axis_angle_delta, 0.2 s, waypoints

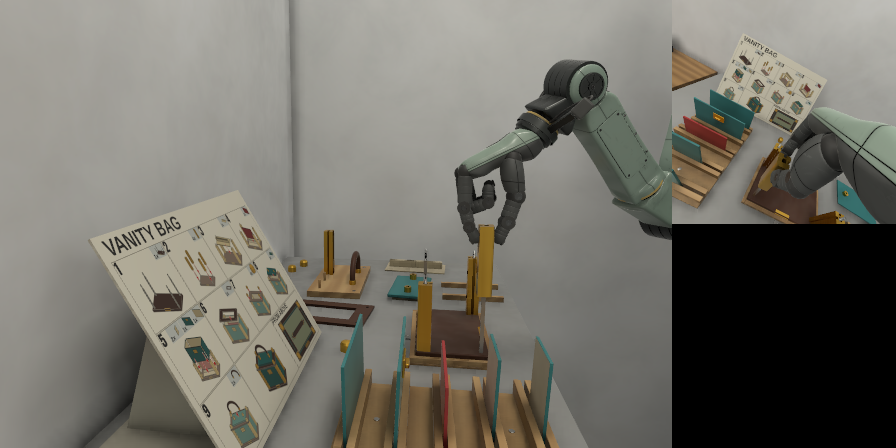R 268 439 215, -9 15 -98, 82 58 1, 7, tips 20 37 149, 22 72 151, 8 54 76, -13 51 67. Base. Camera -140 1135 373, 72 -67 -18, -68 -73 -1

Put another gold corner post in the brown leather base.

position: 0.0 0.0 -2.9; rotation: 0.55 -0.84 0.07 0.2; gripper: 0.0; thumb: 0.2 1.5 -0.4; index: 0.2 -1.6 -0.5; middle: 0.0 -0.1 0.1; ring: 0.0 -0.1 0.0
base: 0.0 0.0 0.0
